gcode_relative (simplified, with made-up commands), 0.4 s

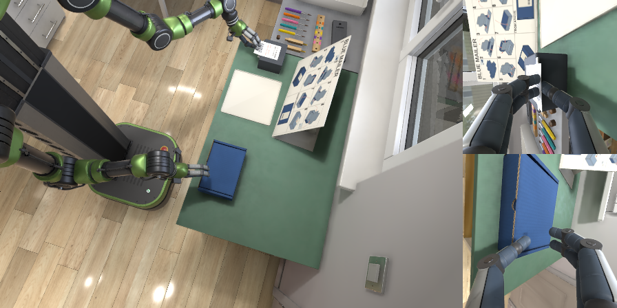R 504 -64 887, 71 29 -64, 60 21 77, 29, tips 0 -24 146, 12 23 147, -12 23 147. L 547 590 841, 88 -29 -38, -36 12 -93, 0, tips 0 7 144, 12 -7 146, -12 -6 146. Base. Camera 646 -285 1995, -5 28 -96, 96 29 3

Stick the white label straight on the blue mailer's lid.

T1 G91 G1 X15.8 Y-12.4 Z6.3 A9.5 B13.3 C-16.5 S29.7
T2 G91 G1 X0.7 Y-0.4 Z10.4 A-0.2 B-0.7 C-0.1 S0.0
